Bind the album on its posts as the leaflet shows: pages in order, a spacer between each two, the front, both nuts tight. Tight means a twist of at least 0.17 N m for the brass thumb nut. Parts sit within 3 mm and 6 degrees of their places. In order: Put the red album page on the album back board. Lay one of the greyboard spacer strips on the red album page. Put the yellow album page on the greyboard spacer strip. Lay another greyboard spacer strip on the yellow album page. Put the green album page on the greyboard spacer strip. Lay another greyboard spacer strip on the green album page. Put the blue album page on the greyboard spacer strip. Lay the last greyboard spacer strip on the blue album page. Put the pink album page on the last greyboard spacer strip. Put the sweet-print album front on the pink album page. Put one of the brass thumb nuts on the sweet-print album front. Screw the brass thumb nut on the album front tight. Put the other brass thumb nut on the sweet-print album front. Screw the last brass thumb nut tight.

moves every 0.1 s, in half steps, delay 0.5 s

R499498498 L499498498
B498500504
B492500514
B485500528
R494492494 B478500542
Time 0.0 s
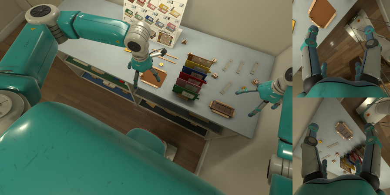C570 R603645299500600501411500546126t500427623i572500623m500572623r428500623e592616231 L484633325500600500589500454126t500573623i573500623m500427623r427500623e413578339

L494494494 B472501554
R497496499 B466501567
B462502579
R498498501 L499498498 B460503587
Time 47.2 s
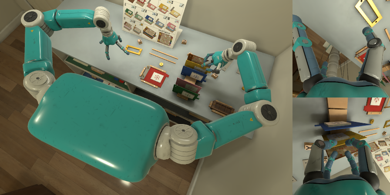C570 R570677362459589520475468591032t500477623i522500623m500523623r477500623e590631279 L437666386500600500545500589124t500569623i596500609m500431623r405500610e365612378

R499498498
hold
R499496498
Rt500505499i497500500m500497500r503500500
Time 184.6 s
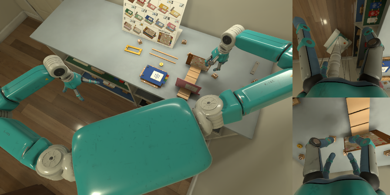C570 R586676363500600500494500600052t500467623i533500623m500533623r467500623e617597302 L397668324500600500477500597124t500569623i592500612m500432623r404500609e346615272

R618518518502492499500
R618518518500494500500
R618518518500494500500
R615520518502494499500e487546557
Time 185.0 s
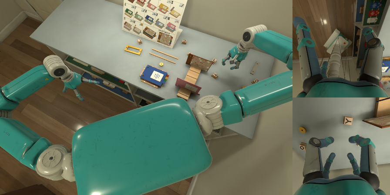C570 R608679367500600499490501599052t500467623i533500623m500533623r467500623e617598301 L397667324500600500477500597124t500569623i592500612m500432623r404500609e346615272

R600532515502494499500e482560564
R578540514
R547544505501498497500
R520532502501498497500
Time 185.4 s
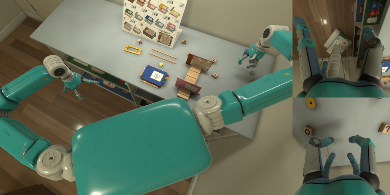C570 R637684372500600499485501599052t500467623i533500623m500533623r467500623e617605309 L397667324500600500477500597124t500569623i592500612m500431623r404500609e346615272

R504514500
hold
hold
hold
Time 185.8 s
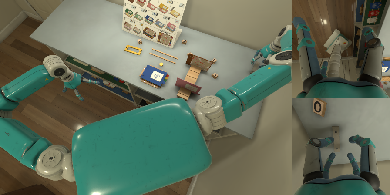C570 R656692375499600500481500598052t500467623i533500623m500533623r467500623e613618321 L397667324500600500477500597124t500569623i592500612m500432623r404500609e346615272

hold
hold
hold
R502500499
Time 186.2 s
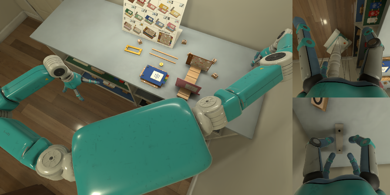C570 R657695375500600500480500598052t500467623i533500623m500533623r467500623e612620322 L397667324500600500477500597124t500569623i592500612m500432623r404500609e346615272

R503504498
R503508498500502500500
R503510498
R503510498
R503508498
R503508498501502502500
R503510498
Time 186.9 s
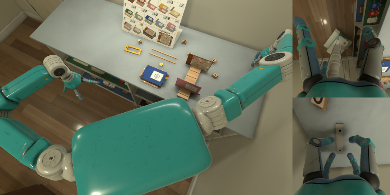C570 R657696375500600500481500598052t500467623i533500623m500533623r467500623e612621322 L397667324500600500477500597124t500569623i592500612m500431623r404500609e346615272

R501510497
R499508498
R501508497
R502510499
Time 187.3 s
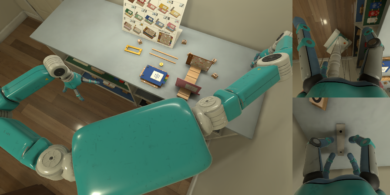C570 R658699375500600500482500598052t500467623i533500623m500533623r467500623e612624323 L397667324500600500477500597124t500569623i592500612m500432623r404500609e346615272

R500510500
R500508500
R502504499
R501502497
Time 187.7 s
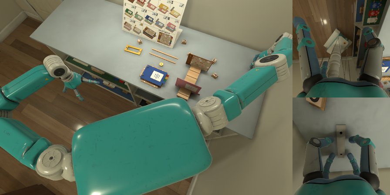C570 R658701375500600500482500598052t500467623i533500623m500533623r467500623e611626323 L397667324500600500477500597124t500569623i592500612m500431623r404500609e346615272

R499502498
hold
R500502500
hold
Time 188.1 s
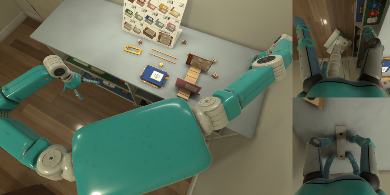C570 R658704375500600500482500598052t500467623i533500623m500533623r467500623e611629324 L397667324500600500477500597124t500569623i592500612m500431623r404500609e346615272

R500498500
hold
hold
Rr499500500
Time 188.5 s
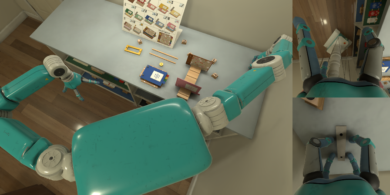C570 R658704375500600500482500598052t500467623i533500623m500533623r467500623e611629324 L397667324500600500477500597124t500569623i592500612m500431623r404500609e346615272

hold
R501498497
Rt500503500i496500500m500497500r503500500
Rt500504500i495500500m500496500r505500500
Rt500504500i495500500m500496500
Rt500504500i495500500m500496500r505500500
Rt500504500i495500500m500496500r505500500
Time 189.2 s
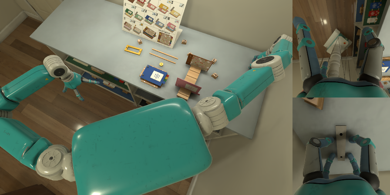C570 R658704375500600500482500598052t500467623i533500623m500533623r467500623e611629324 L397667324500600500477500597124t500569623i592500612m500431623r404500609e346615272

Rt500504500i495500500m500496500r505500500
Rt500504500i495500500m500496500r505500500
Rt500504500i495500500m500496500r505500500
Rt500504500i495500500m500496500r505500500
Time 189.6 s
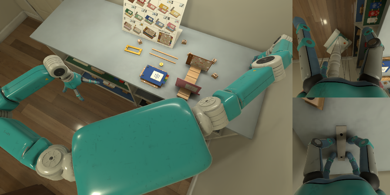C570 R658704375500600500482500598044t500472623i528500623m500529623r472500623e611629324 L397667324500600500477500597124t500569623i592500612m500431623r404500609e346615272

Rt500504500i499500500m500496500r505500500
R500498500t500499500m500498500r500500499
Rt500503498i493500497m500495498r505500497
Rt500505497i489500495m500492496r509500496
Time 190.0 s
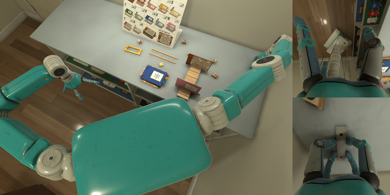C570 R658704375500600500482500598034t500477623i523500623m500524623r477500623e611629324 L397667324500600500477500597124t500569623i592500612m500431623r404500609e346615272

Rt500506498i490500496m500493497
Rm500493497r509500497
Rt500505498i491500496m500492497r510500496
Rt500506498i489500496m500491497r511500496
Rt500507497i488500495m500489496r513500495
R501492497
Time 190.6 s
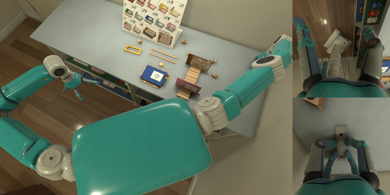C570 R658704375500600500482500598028t500480622i520500622m500521622r479500622e611629324 L397667324500600500477500597124t500569623i592500612m500432623r404500609e346615272

R501482497
R500462500
R497444499
R476432495500498500500
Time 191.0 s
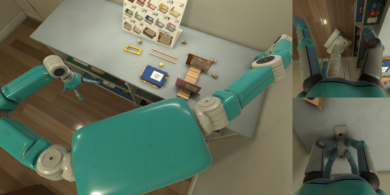C570 R658704375500600500482500598027t500480622i519500622m500521622r480500623e611629324 L397667324500600500477500597124t500569623i592500612m500431623r404500609e346615272

R453426491500494500500
R435418488500492500500
R420414487500490500500
R405420484500488500500
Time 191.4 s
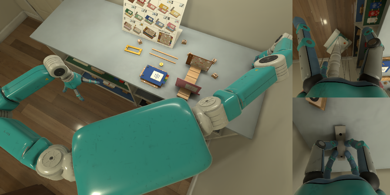C570 R658700375500600500482500598027t500480622i519500622m500521622r480500623e612625323 L397668324500600500477500597124t500569623i592500612m500431623r404500609e346615272

R394430482499488503500
R386448480499488503500
R379468481498486501500
R375486481498484501500
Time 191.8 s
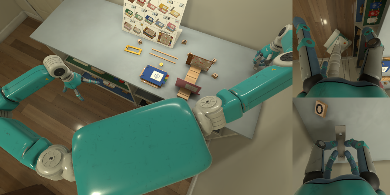C570 R647683373500600500478500598027t500480622i519500622m500521623r480500623e616605310 L397667324500600500477500597124t500569623i592500612m500432623r404500609e346615272

R374494479501484502500
R375498481501486502500
R374498484498486501500
R372498488498486501500
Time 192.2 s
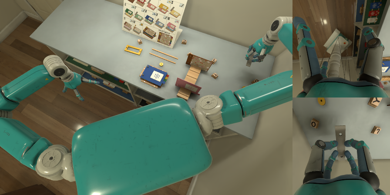C570 R628670370500600500471500596027t500480622i519500623m500521623r480500623e618597300 L397667324500600500477500597124t500569623i592500612m500432623r404500609e346615272

R373498489498486501500
R372498492501486502500
R374498496501486502500
R373498498500486500500e468528584
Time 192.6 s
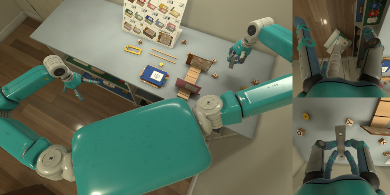C570 R601669366501600501460499592027t500480622i519500623m500521623r480500623e617595298 L397667324500600500477500597124t500569623i592500612m500431623r404500609e346615272

R373500501498486501500e456524591
R374498503500486500500e444526594
R374498500500486500500
R374498496501486502500
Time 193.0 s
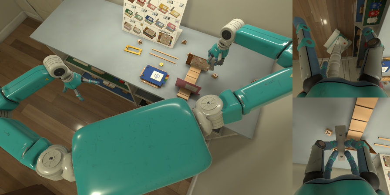C570 R570669364500600501450500586027t500480622i519500623m500521623r480500623e615601311 L397667324500600500477500597124t500569623i592500612m500431623r404500609e346615272

R372498492501486502500
R372498485500486500500
R377496477500486500500
R378496467501484502500e394508556
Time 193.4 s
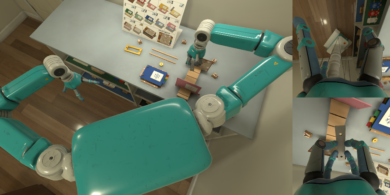C570 R546669364500600500442500581027t500480622i519500623m500521623r480500623e607605326 L397668324500600500477500597124t500569623i592500612m500431623r404500609e346615272

R381498459501484502500
R382498454500484500500
R383500451500486500500
R383502451501486502500
